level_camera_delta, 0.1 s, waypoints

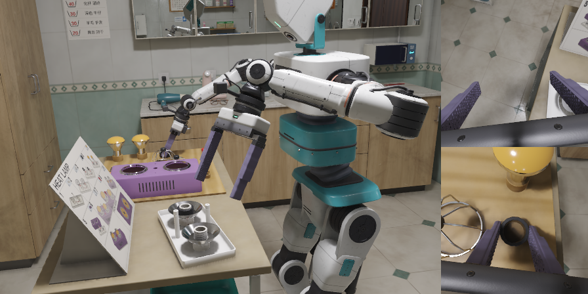R -279 596 1832, -47 88 -1, -2 0 100, 50. L -20 356 854, -41 87 -29, -58 0 82, 128. Base. Camera 625, -1 30 95, 100 4 0

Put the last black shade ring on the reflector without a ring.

R498461503499501501490 L500500501 B500500500
